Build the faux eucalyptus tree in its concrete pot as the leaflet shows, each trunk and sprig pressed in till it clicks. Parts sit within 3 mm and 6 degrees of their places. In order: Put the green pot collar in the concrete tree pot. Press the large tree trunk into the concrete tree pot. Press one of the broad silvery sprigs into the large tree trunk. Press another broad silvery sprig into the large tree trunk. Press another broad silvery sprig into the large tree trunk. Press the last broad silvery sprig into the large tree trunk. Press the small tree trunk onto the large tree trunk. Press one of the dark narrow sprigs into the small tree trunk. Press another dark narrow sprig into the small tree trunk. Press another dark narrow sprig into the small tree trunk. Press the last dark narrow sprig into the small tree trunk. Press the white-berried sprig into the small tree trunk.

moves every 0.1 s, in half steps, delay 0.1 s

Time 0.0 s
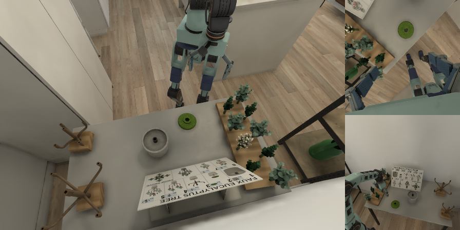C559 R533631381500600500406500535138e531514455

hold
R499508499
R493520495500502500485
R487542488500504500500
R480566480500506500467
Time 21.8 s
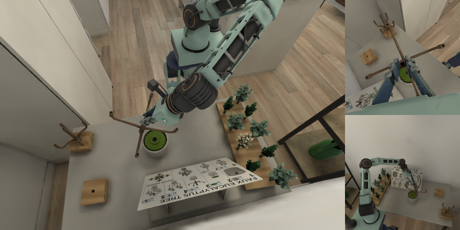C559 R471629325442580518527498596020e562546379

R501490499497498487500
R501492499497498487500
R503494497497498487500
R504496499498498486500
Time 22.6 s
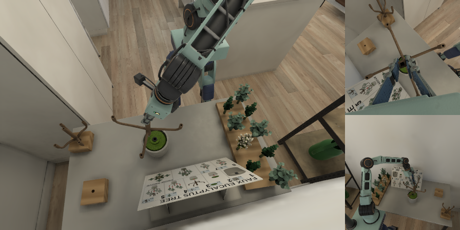C559 R472627325459591512523497597020e551537383

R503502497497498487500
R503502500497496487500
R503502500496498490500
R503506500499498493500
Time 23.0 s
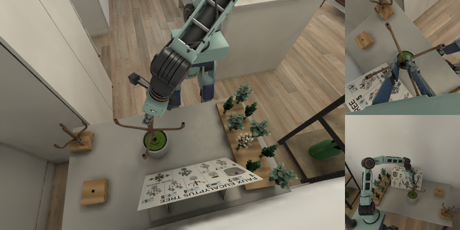C559 R472628325467594509521498598020e547534384

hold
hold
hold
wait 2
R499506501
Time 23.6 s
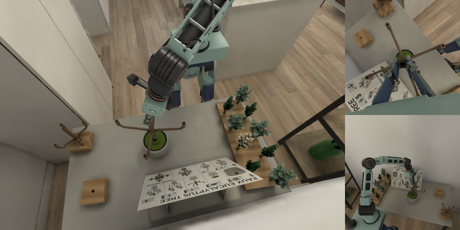C559 R473629324468594509521497598020e546534384

R497512503
R497516503
R497518503
R499516501
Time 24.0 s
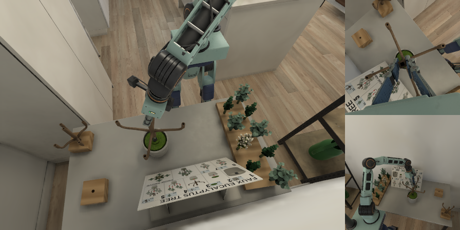C559 R472632325468594509520497598020e546535383

R500512500
hold
R500500500499500499500
hold
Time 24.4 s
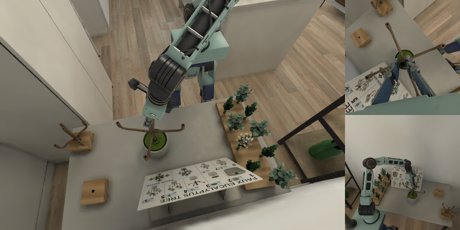C559 R472634325468594509521497598020e546535382

hold
R501506499
R500514500
R500522500
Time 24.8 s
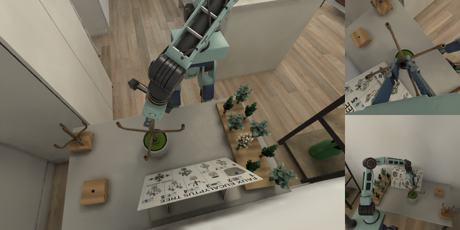C559 R472636325468594509521498598020e545536382

R500526500
R500528500
R500528500
R500526500
